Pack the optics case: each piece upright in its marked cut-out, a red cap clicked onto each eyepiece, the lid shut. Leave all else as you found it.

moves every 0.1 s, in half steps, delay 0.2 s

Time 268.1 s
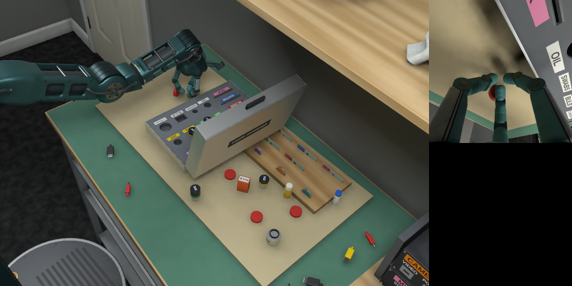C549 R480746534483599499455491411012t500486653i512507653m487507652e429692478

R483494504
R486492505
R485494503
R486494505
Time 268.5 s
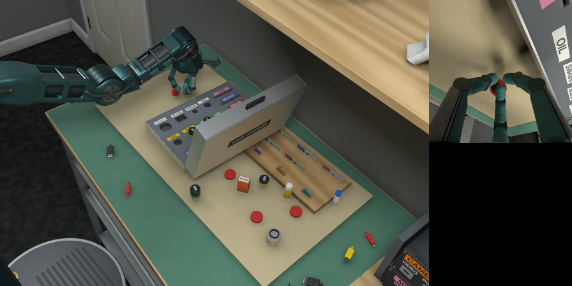C549 R476745535483599499455491411012t500486653i512507653m487507652e427695479

R490496503
hold
hold
hold
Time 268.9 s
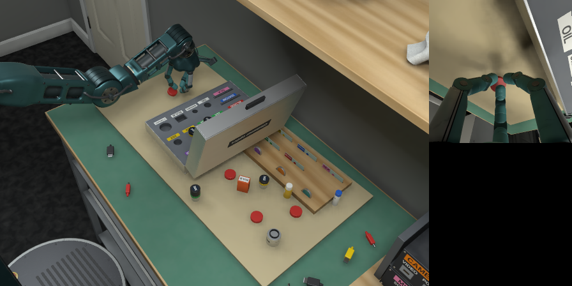C549 R474744535483599499455491411012t500486653i512507653m487507652e426696479

R501486502t500494500i505503500m496502500
R501474502t500489500i510506500m491505500
R500478500t500485500i514508500m487508500
R499492498t500489500
Rm493504500
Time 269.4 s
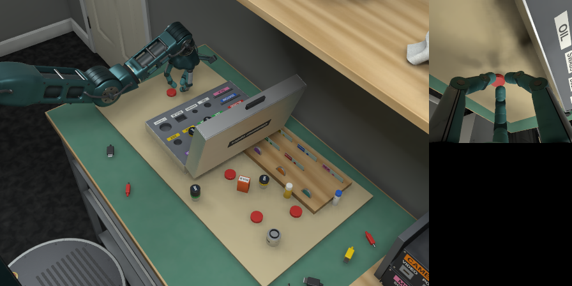C549 R474740536483599499455491411026t500478653i519511653m482510652e426695479

hold
R498500501t500499500
R490502503501494494500
R480506502502488489500
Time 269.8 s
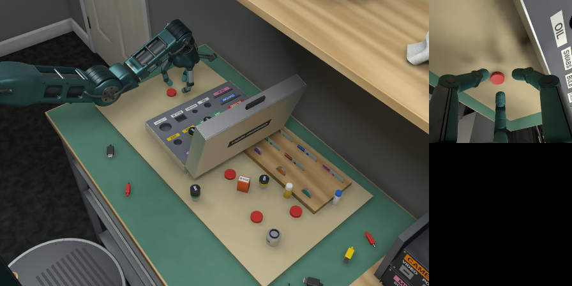C549 R474740535483599499455491411045t500469653i527516653m473516652e426695479

R469510505502482482500
R463512504502478479500
R471518504502482482500
R484520502501488487500
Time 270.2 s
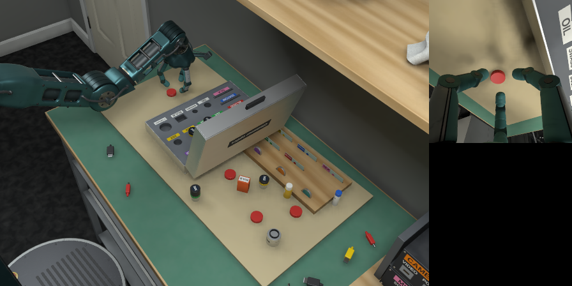C549 R470741536492600499463496407046t500469653i527516653m473516652e420704478

R494514502501494494500
hold
hold
hold
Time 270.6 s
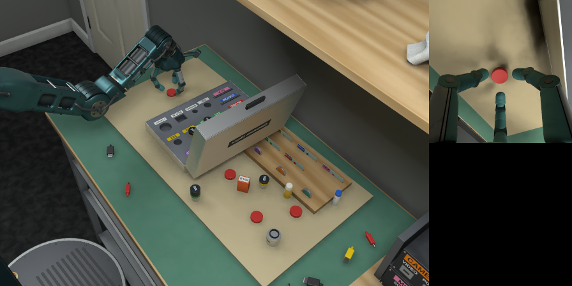C549 R467744537500600500470500405046t500469653i527516653m473516652e416707477

R500506500
R500512500
R500520500
R500524500
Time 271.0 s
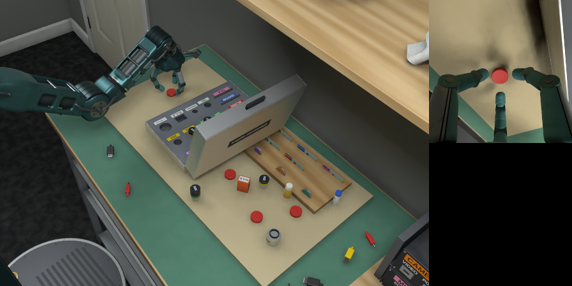C549 R467745537500600500470500405046t500469653i527516653m473516652e416708476

R499522498
R500514500
R500506500
hold
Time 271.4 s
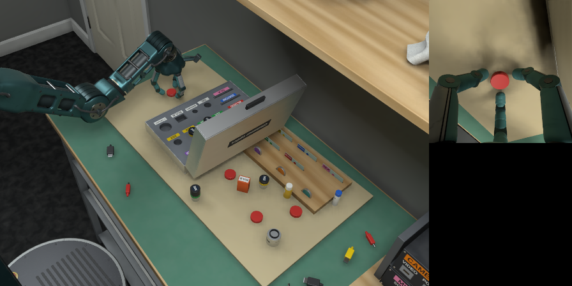C549 R467749537500600500470500405046t500469653i527516653m473516652e415708476

hold
R500502500
Rt500503500i497498500m502499500
Rt500505500i495497500m504498500
R500500500t500505500
Rt500505500i495497500m504498500
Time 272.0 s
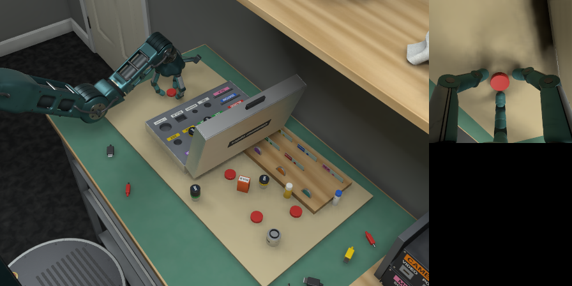C549 R467750537500600500470500405044t500470653i527515653m474515652e415709476

Rt500505500i495497500m504498500
Rt500505500i495497500m504498500
R500498500t500503500i494497499m501499500
R503482498501502502500t500499500i494497499m499500500
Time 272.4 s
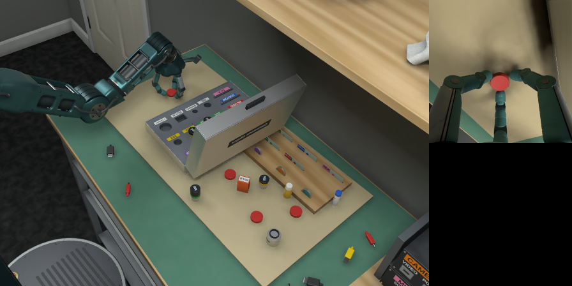C549 R467750536500600499470500405033t500476653i522513653m478513653e415709476

R509464491501504502500t500503498i496498498m504498498
R523454474502506503500t500508497i493496496m510494496
R538454453502510506500t500510497i492495496m512493495
R555450432501516509500t500509497i491495496m511493495
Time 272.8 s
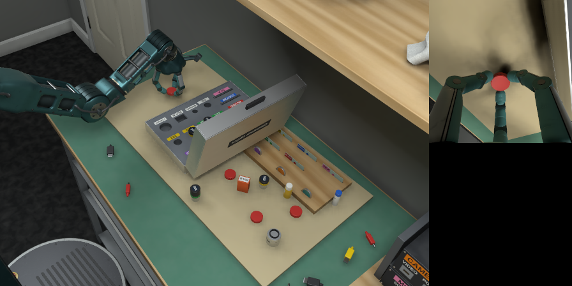C549 R468745535499600500468500405030t500478652i519511653m478513652e417707475

R562448419500518507500
R567452408501520504500
R566456404500522500500m511493496
R566462399499524498500
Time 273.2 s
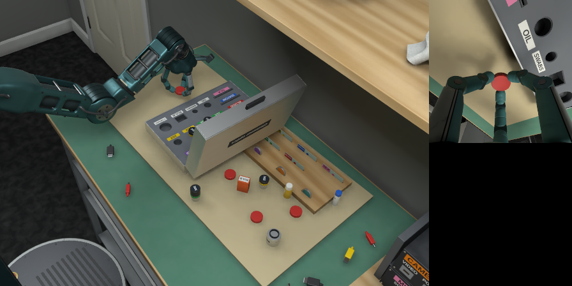C549 R479735521495600502458499409028t500479652i519511652m479512652e426704469

R562468397497526495500
R556480403495526493500
R547494415495524493500
R533512440497518495500
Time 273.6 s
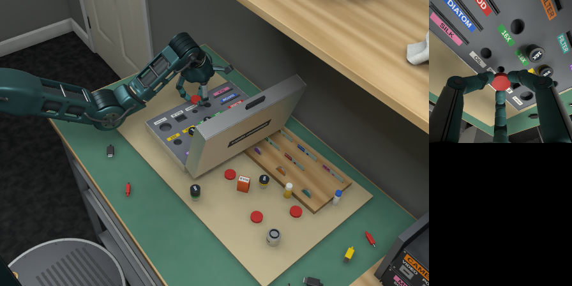C549 R492728501497600502443500418028t500479652i519511652m479512653e432702460

R520526466498512497500
R508522487
R502510496m511493495
hold
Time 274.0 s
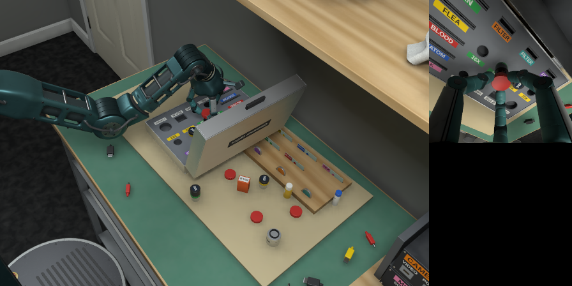C549 R498730489500600500434500425028t500479652i519511652m479512653e432704456

Ri491496496m511492495
Rm511492495
R501504502m511492495
R501508502m511492495
R500508503m511492495
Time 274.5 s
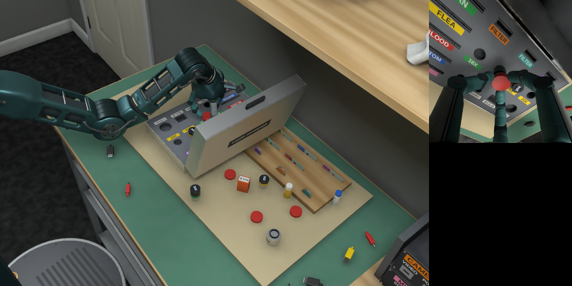C549 R499731489500600500434500425028t500479652i519511652m479512653e432704456

R500508503i491496497m511492495
R501508502i491496497m511492495
R500510500i491496497m511492495
R500510500i491496496m511492495
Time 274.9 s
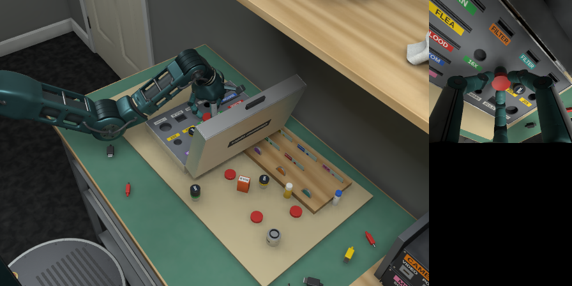C549 R499733490500600500434500425028t500479652i519511653m479512653e432705456

R500510500i491496496m510492495
R500506500i491496496m511492495
Ri491496497m511492495
Ri491496497m511492495
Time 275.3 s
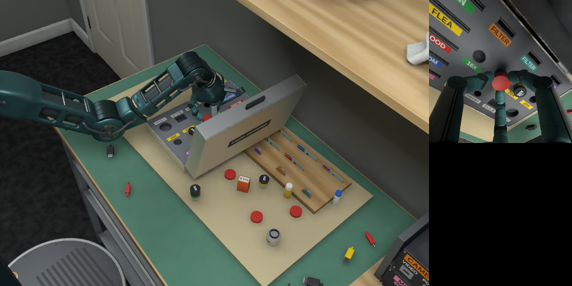C549 R499735490500600500434500425028t500479652i519511653m479512653e431705456

Ri491496497m511492495
Rt499510496i488495495m513490493
R500502500t499515493i482491490m519487489
R500504500t499517492i479490489m521486488
R500510500i480490489m521486488
R500514500t499517491i479489488m522485486
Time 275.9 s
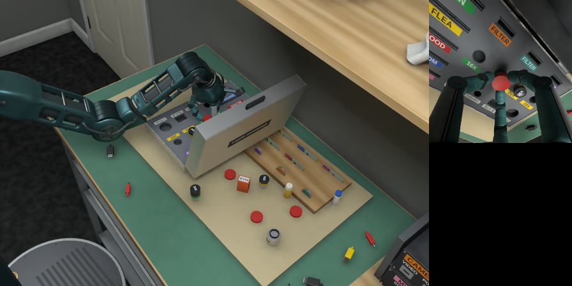C549 R499735490500600500434500425027t500480652i519511652m479512652e431705456

R500518500t499519490i476488486m525483484
R500524500t499521489i473487484m527482482
R500528500t499522488i472486483m528481481
R500530500t499522489i472486483m528482482
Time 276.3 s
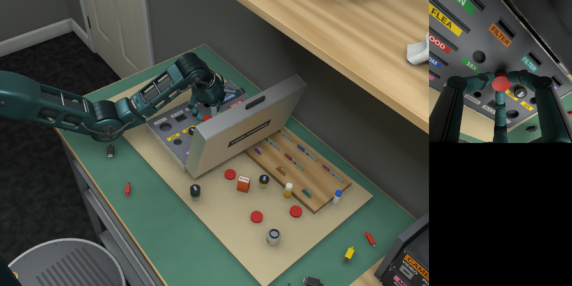C549 R499735490501600500434501425026t500480652i519511652m480512652e431706455

R500530500i472484482m528484483
hold
hold
R500518500t500517492i478487488m522487488
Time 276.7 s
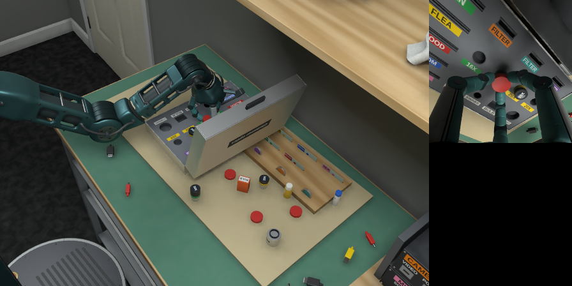C549 R499736490501600501434501425026t500481651i518511652m479512651e431706455

R499508498t500506498i492495497m508495497
R500504500t500499500i501500500m500500501
R500502500m499500500
R500500500t500498500i501501500m499500500
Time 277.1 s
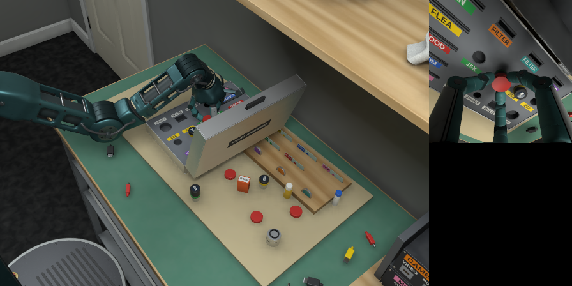C549 R499735490501600500434501425028t500480652i519511652m479512652e431706455

R499498498t500498500i501501500m499501500
R500492500t500497500i503502500m498501500
R500484500t500497499m498501499
R500478500t500497500
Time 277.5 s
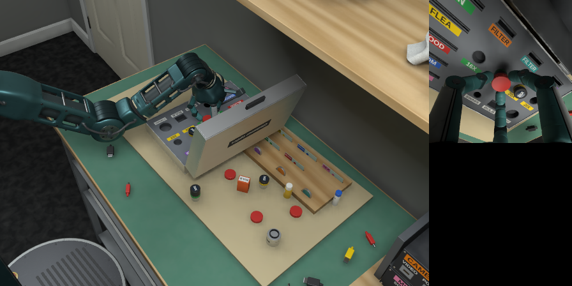C549 R499735490500600500434500425033t500477652i521512652m477513652e431706456

R500480500m501500500
R500488500t500498501i501501500m500500501
hold
Rt500498500
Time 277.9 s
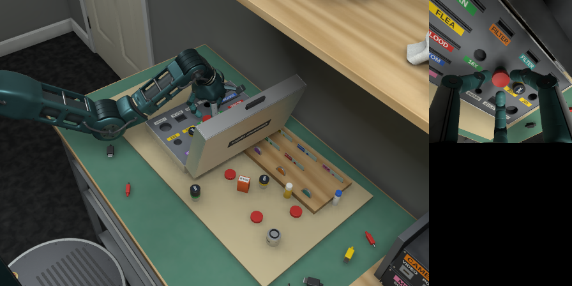C549 R499731490500600500434500425037t500474652i523514652m476514652e432704456

Rt500499500
R500496500t500497500i503501500m498501500
R500480500t500492500i507504500m493504500
R500458500t500487500i512507500m488507500
R500440500t500488500
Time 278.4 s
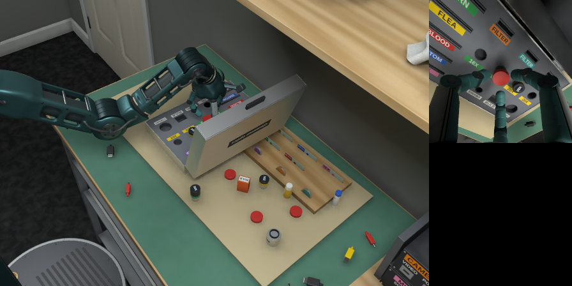C549 R499730490500600500434500425045t500469652i527515652m473515653e433704456

R500432500t500493500
R500438500
R500450500
R500472500
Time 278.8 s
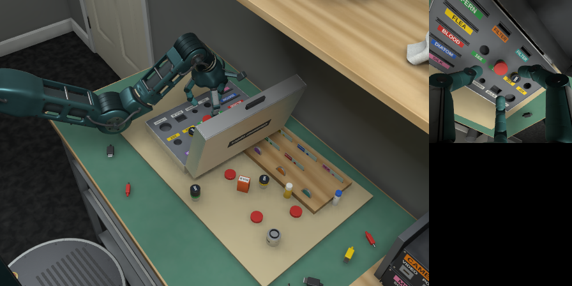C549 R499717490500600500434500425068t500457652i536521652m464521653e437698458

hold
hold
hold
B499500502
B496500509
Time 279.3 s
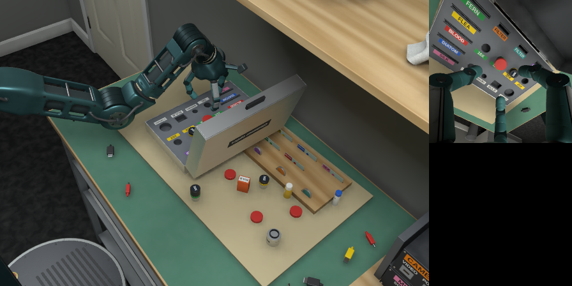C549 R499714490500600500434500425068t500457652i537521652m463521653e438696458

B492500519
R497498502 B487500530
B482499540
B478499550
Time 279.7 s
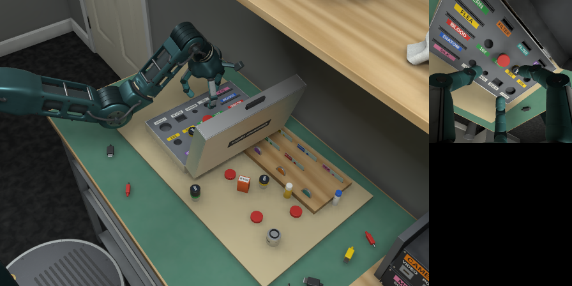C549 R494714494500600500437500422068t500457652i537521652m463521653e434696460

B474499557
R497500499 B471498563
B468498571
B466498577
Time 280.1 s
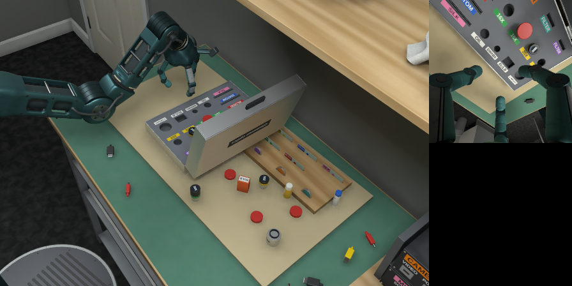C549 R473714508500600500450500413068t500457652i537521652m463521653e420696464

R498498501 B464497580
B462497584
B462497585
B461497585
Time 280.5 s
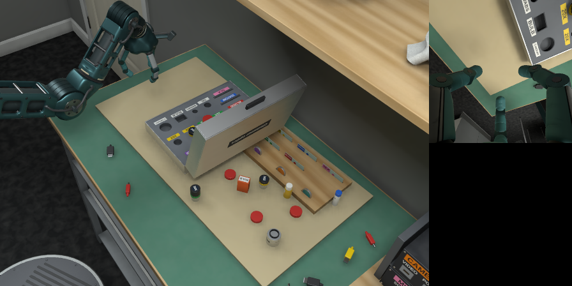C549 R440714521500600500471500404068t500457652i537521652m463521653e398696466

B462497585
B463497582
B465497579
B466497575
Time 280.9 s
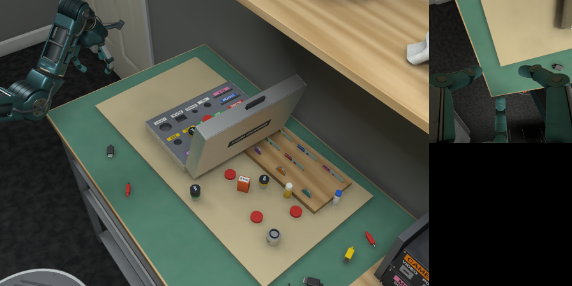C549 R403714526500600500495500400068t500457652i537521652m463521653e375696463

B469497568
B472498561
B476498552
R504502501 B479499544
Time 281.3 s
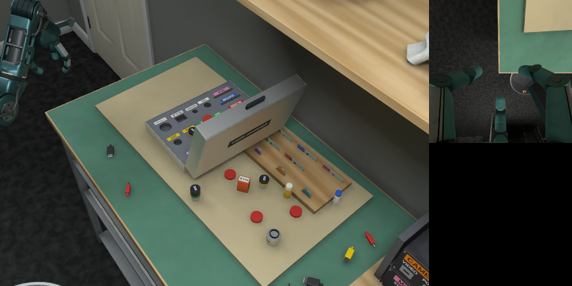C549 R371713523500600500516500401068t500457652i537521652m463521653e358696456

B483499536
B488499527
R502500501 B493499518
R504500501 B496499507
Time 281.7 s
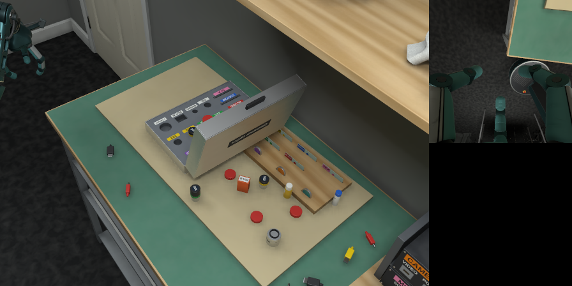C549 R356713519500600500526500404068t500457652i537521652m463521653e349696451

R503502503 B493499495
B484499483
B472500469
R504494491 B461501455
